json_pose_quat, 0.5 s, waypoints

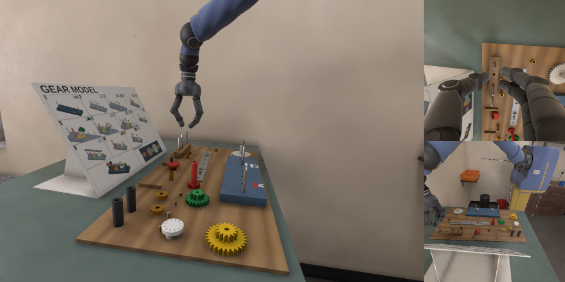R 680 -917 130, 0 0 -100, -100 9 0, 20, tips 0 -22 176, 15 21 178, -15 20 178. Base. Camera 543 -32 272, 3 -97 -24, -100 -4 6
{"arm": {"position": [0.680, -0.917, 0.130], "rotation": [0.000, -0.675, 0.738, -0.002], "gripper": 0.020, "thumb": [0.000, -0.022, 0.176], "index": [0.015, 0.021, 0.178], "middle": [-0.015, 0.020, 0.178]}, "base": [0.000, 0.000, 0.000]}

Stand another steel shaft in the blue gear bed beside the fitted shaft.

{"arm": {"position": [0.680, -0.919, 0.088], "rotation": [0.000, -0.678, 0.735, -0.001], "thumb": [0.000, -0.022, 0.177], "index": [0.015, 0.020, 0.178], "middle": [-0.015, 0.020, 0.179]}}
